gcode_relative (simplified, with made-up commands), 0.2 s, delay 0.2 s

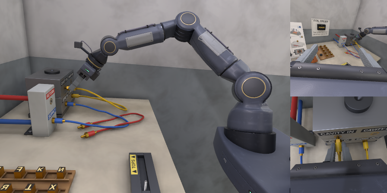R 701 -380 117, 63 -1 -78, -1 -100 0, 16. L 330 201 324, 80 -60 -7, -59 -80 9, 110. Base. Camera 527 352 348, -16 -93 -33, -99 13 10

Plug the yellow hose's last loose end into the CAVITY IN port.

T1 G91 G1 X6.0 Y0.5 Z1.2 A0.0 B-0.1 C0.0 S0.0
T2 G91 G1 X-1.0 Y0.2 Z0.3
M100 (base) -0.4 0.1 0.0
